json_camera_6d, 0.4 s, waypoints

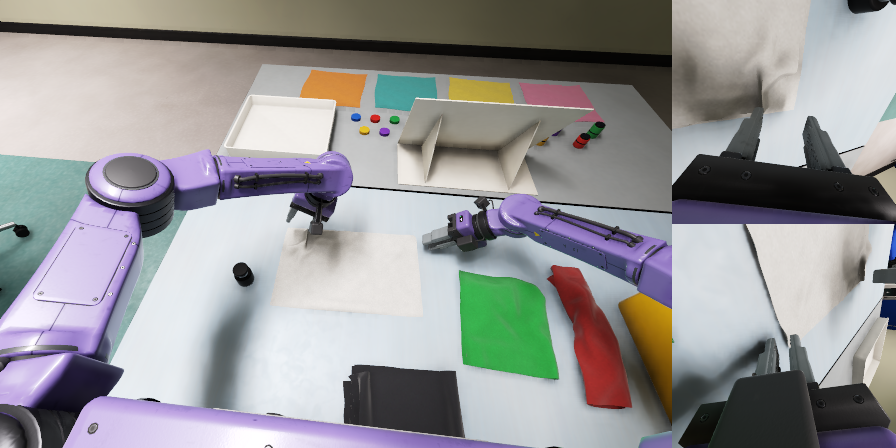R 242 46 767, -69 30 66, -69 -53 -49, 17. L -89 -8 766, -39 44 81, -90 -38 -23, 51. Base. Head 6 54. Camera 683, 0 -58 -81
{"right": {"position": [0.242, 0.046, 0.767], "rotation": [-0.205, 0.793, -0.573, -0.695, -0.530, -0.485], "gripper": 0.017}, "left": {"position": [-0.089, -0.008, 0.766], "rotation": [-0.208, 0.812, -0.546, -0.896, -0.383, -0.227], "gripper": 0.051}, "base": [0.000, 0.000, 0.000], "head": [0.100, 0.950]}

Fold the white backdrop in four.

{"right": {"position": [0.247, 0.035, 0.744], "rotation": [-0.331, 0.720, -0.610, -0.751, -0.592, -0.292], "gripper": 0.020}, "left": {"position": [-0.079, -0.015, 0.757], "rotation": [-0.401, 0.726, -0.559, -0.857, -0.512, -0.051], "gripper": 0.050}, "base": [0.000, 0.000, 0.001], "head": [0.100, 0.951]}
